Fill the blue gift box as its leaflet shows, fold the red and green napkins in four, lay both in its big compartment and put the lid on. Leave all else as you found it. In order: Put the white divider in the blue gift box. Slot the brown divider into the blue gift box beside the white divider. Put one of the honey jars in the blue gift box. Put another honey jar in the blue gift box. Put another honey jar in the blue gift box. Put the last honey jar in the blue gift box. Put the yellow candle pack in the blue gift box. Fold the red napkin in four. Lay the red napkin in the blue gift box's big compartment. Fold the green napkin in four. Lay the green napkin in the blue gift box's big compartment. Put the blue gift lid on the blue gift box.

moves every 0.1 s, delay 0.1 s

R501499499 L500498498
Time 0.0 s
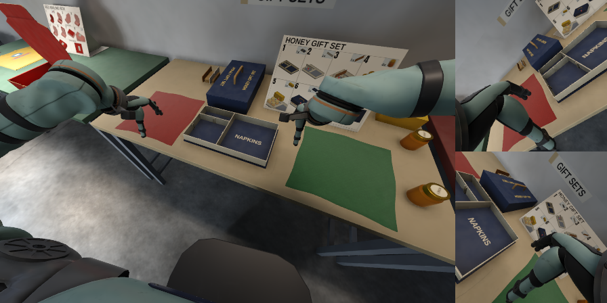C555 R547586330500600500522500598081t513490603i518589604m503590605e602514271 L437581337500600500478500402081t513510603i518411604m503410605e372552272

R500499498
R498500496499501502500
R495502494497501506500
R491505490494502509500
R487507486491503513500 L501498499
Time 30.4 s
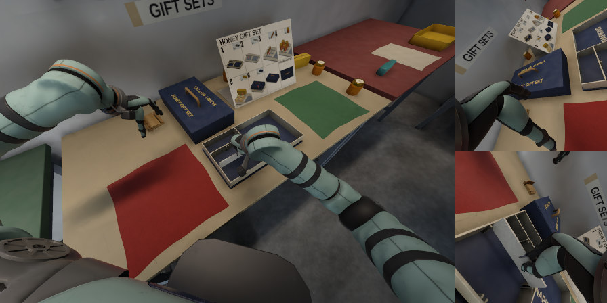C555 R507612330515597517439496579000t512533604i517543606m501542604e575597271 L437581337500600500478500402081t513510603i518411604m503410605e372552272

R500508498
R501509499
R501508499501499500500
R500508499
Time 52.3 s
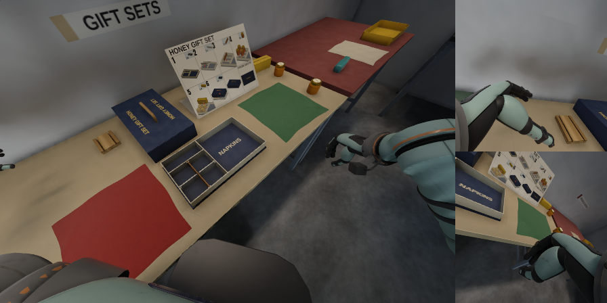C555 R569593308500600500496500600013t512526604i518552606m503552605e615590242 L339583307545554571585500447077t512505605i518416606m504416605e377574201

B525478471
B514487483
B508495492
B513497489
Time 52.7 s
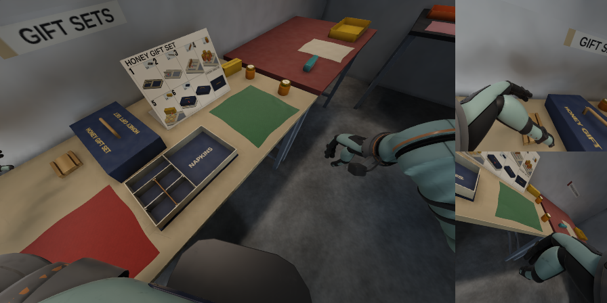C555 R568593308500600500496500600013t512526604i518552606m503552605e614589242 L338583306544554571585500447077t512505605i518416606m504416605e376574200

B526495478
B539491466
B549488458
B554486453
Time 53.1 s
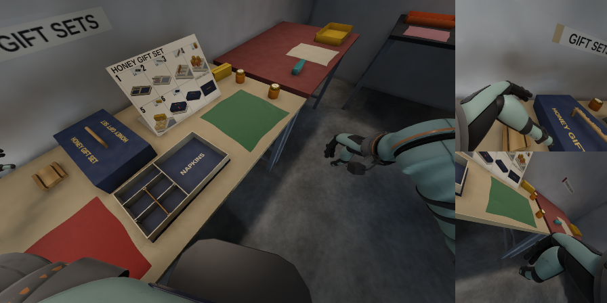C554 R570591310501600501496499600013t512526604i518552606m503552605e617590246 L339584308545553572585500447077t512505605i518416606m504416605e380575205

B554486453
B549488457
B540490465
B527493476
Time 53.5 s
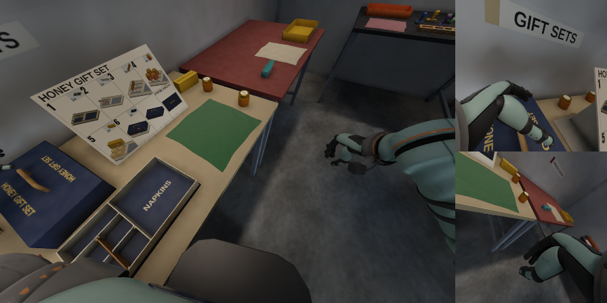C555 R569592308500600500496500600013t512526604i518552606m503552605e615590242 L338583307544554571585500447077t512505605i518416606m504416605e377574201

B513497488
hold
hold
hold
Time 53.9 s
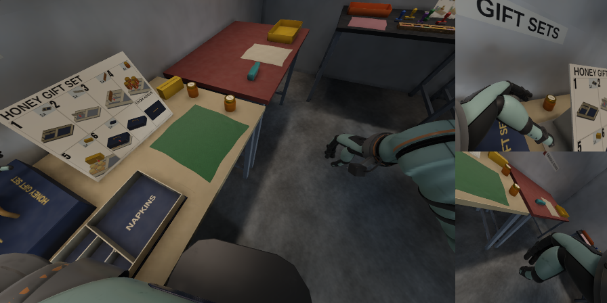C555 R569592308500600500496500600013t512526604i518552606m503552605e615589243 L338583306545554572585500447077t512505605i518416606m504416605e378574201

hold
hold
hold
hold
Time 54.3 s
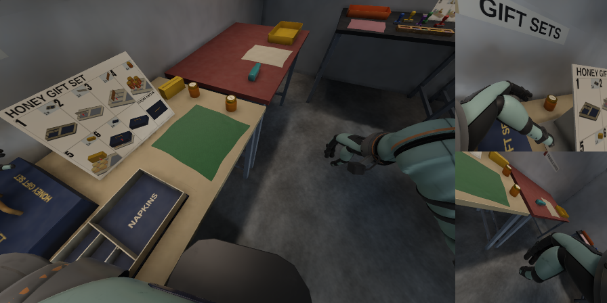C555 R569592309500600500496500600013t512526604i518552606m503552605e615590244 L338584307545554571585500447077t512505605i518416606m504416605e378574202

hold
hold
L493500507
L485501517
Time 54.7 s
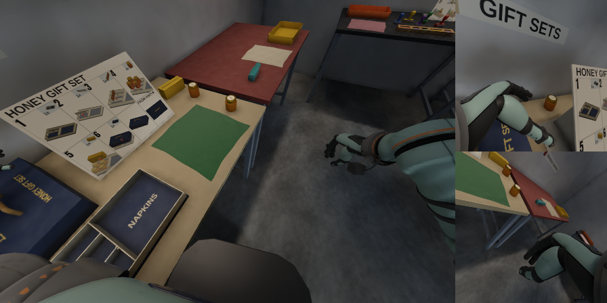C555 R569592309500600500496500600013t512526604i518552606m503552605e615590244 L338583307545554571585500447077t512505605i518416606m504416605e378574202

L478503525499501501500
L473504529
L473505531
L475506531499500501500
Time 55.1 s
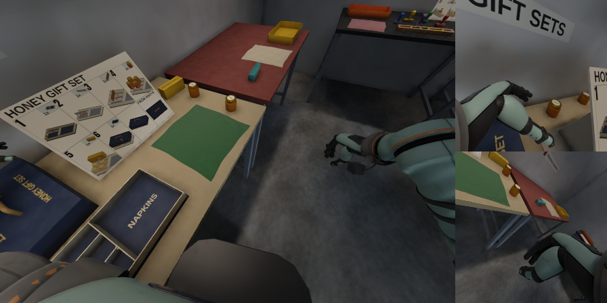C555 R569592309500600500496500600013t512526604i518552606m503552605e615590244 L329585317546555570584500446077t512505605i518416606m504416605e372575215

L481508532
L488510533
L495513532
L501514530
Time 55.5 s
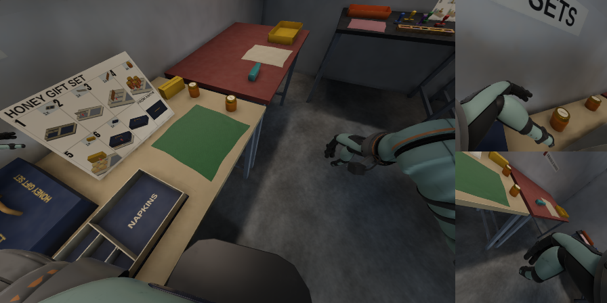C555 R569592308500600500496500600013t512526604i518552606m503552605e615590243 L321590332546555569584500445077t512505605i518416606m504416605e369575234

L506514529500500501500
L510515527
L511515526
L511515525
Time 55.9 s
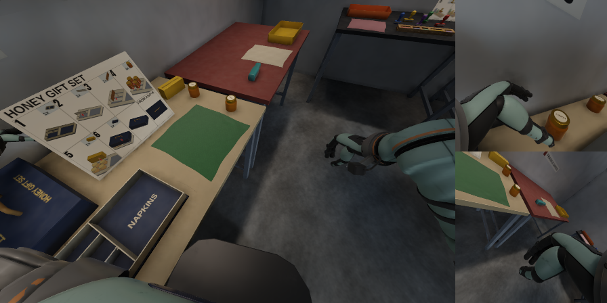C555 R569592308500600500496500600013t512526604i518552606m503552605e615590243 L322597345546556569583500445077t512505605i518416606m504416605e371578247

L510512522
L508509517
L504504509
hold
